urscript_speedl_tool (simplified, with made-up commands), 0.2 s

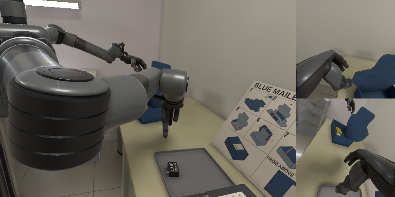R 80 310 596, 0 100 0, 17 -1 99, 74, tips 16 1 124, 28 91 125, 6 92 125, -13 40 66. L -34 206 1150, 44 67 -59, -80 0 -60, 35, tips 17 -21 123, 26 -72 125, 6 -72 125, -13 -40 67. Base. Camera 407, 1 32 95, 100 -4 0

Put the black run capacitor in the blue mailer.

right: speedl(in_tool([-0.059, -0.212, 0.042, 0.00, -0.01, -0.39]), a=5)
right: rq_move(56)
right: set_thumb([0.000, 0.000, 0.000])
right: set_index([0.000, 0.000, 0.000])
right: set_middle([0.000, 0.000, 0.000])
right: set_ring([0.000, 0.000, 0.000])
left: speedl(in_tool([0.000, 0.000, 0.000, 0.00, 0.00, 0.00]), a=5)
left: rq_move(163)
left: set_thumb([0.000, 0.000, 0.000])
left: set_index([0.000, 0.000, 0.000])
left: set_middle([0.000, 0.000, 0.000])
left: set_ring([0.000, 0.000, 0.000])
set_base([0.000, 0.000, 0.00])
